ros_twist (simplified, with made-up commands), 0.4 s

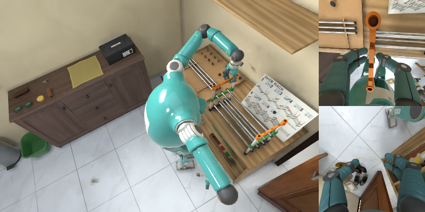R 124 -393 636, -1 2 -100, 34 94 2, 59, tips 0 -39 145, 12 37 146, -12 37 146. L 406 169 1040, -4 6 -100, 31 -95 -7, 19, tips 0 19 145, 12 -17 146, -12 -18 147. Base. Camera -58 -638 2115, -4 55 -84, 98 -14 -14

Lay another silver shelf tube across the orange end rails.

right_twist: {linear: {x: 0.000, y: 0.000, z: 0.000}, angular: {x: 0.00, y: 0.00, z: 0.00}}
right_gripper: {position: 0.060}
right_thumb: {thumb_x: 0.000, thumb_y: 0.000, thumb_z: 0.000}
right_index: {index_x: 0.000, index_y: 0.000, index_z: 0.000}
right_middle: {middle_x: 0.000, middle_y: 0.000, middle_z: 0.000}
left_twist: {linear: {x: -0.007, y: 0.033, z: 0.100}, angular: {x: 0.01, y: -0.01, z: 0.03}}
left_gripper: {position: 0.019}
left_thumb: {thumb_x: 0.000, thumb_y: 0.002, thumb_z: 0.003}
left_index: {index_x: 0.000, index_y: 0.000, index_z: 0.003}
left_middle: {middle_x: 0.000, middle_y: 0.003, middle_z: 0.000}
cmd_vel: {linear: {x: 0.000, y: 0.000}, angular: {z: 0.000}}
